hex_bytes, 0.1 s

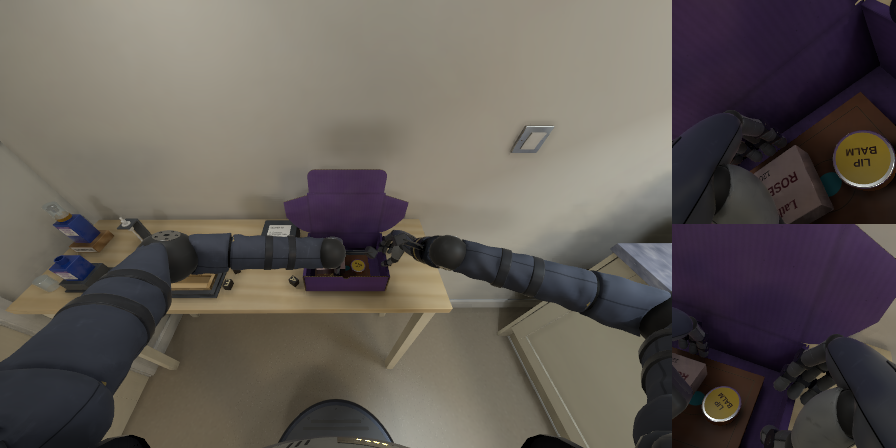R 141 544 397, -42 91 4, 2 -4 100, 34, tips 15 23 124, 21 71 126, 4 72 125, -12 72 122, -27 74 109. L 1 614 424, 1 100 2, 2 2 -100, 86, tips 15 5 124, 21 -97 126, 4 -96 126, -13 -97 122, -28 -98 106. Base. Head 0 46. Camera 648, 0 72 70, 100 0 0

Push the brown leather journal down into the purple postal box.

800800800800800800A6B8008008008008008008008008008008008008008008008047E8800804801819395800800800800800800800800800800800800800800800800800800800800
